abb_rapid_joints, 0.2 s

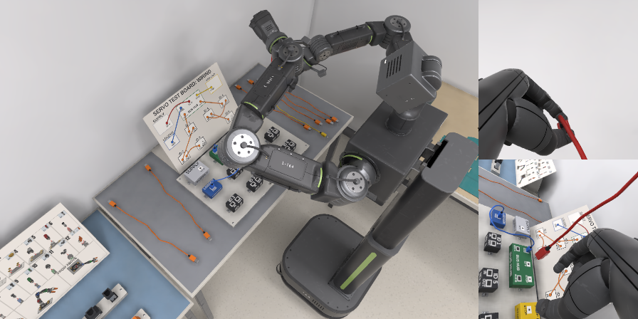R joints 95 54 -91 119 85 -47 12, 484 -87 1110, 7 11 -99, 56 82 13, 22, tips 13 15 104, 13 63 106, 5 37 62, -9 34 55, -18 33 50. L joints 114 35 -81 115 28 -64 94, 552 -4 1422, 74 -42 -52, -57 0 -82, 2, tips 13 -28 104, 13 -47 105, 5 -38 53, -9 -36 47, -18 -35 43. Torso joints 789. Base. Camera -21 725 2067, 37 -40 -84, -75 -66 -2
T_ROB_R: MoveAbsJ [94.9,54.2,-91.2,118.7,85.5,-47.2,11.8], vmax, fine, tool0;
T_ROB_R: g_MoveTo 22.3;
T_ROB_R: Set_thumb [12.7,15.1,104.5];
T_ROB_R: Set_index [13.2,63.5,105.9];
T_ROB_R: Set_middle [5.2,36.5,62.2];
T_ROB_R: Set_ring [-8.7,34.3,55.2];
T_ROB_R: Set_little [-17.7,33.2,49.7];
T_ROB_L: MoveAbsJ [114.1,34.8,-81.3,114.8,27.9,-64.1,94.1], vmax, fine, tool0;
T_ROB_L: g_MoveTo 2.2;
T_ROB_L: Set_thumb [12.6,-27.8,104.2];
T_ROB_L: Set_index [13.4,-47.5,105.4];
T_ROB_L: Set_middle [5.3,-37.8,53.2];
T_ROB_L: Set_ring [-8.6,-36.0,47.1];
T_ROB_L: Set_little [-18.3,-34.9,42.6];
Set_torso [789.3];
Set_base [0.0,0.0,0.0];

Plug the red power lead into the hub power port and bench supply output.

T_ROB_R: MoveAbsJ [93.7,54.4,-91.0,115.8,84.0,-46.5,21.6], vmax, fine, tool0;
T_ROB_R: g_MoveTo 22.2;
T_ROB_R: Set_thumb [12.8,15.2,104.5];
T_ROB_R: Set_middle [5.2,36.6,61.6];
T_ROB_R: Set_ring [-8.8,34.3,54.4];
T_ROB_R: Set_little [-17.4,33.2,49.9];
T_ROB_L: g_MoveTo 0.0;
T_ROB_L: Set_thumb [16.0,-47.9,96.2];
T_ROB_L: Set_index [17.4,-29.3,97.3];
T_ROB_L: Set_middle [5.3,-37.8,53.1];
T_ROB_L: Set_ring [-8.9,-35.4,47.0];
T_ROB_L: Set_little [-18.0,-34.9,42.5];
Set_base [0.0,-0.2,0.0];
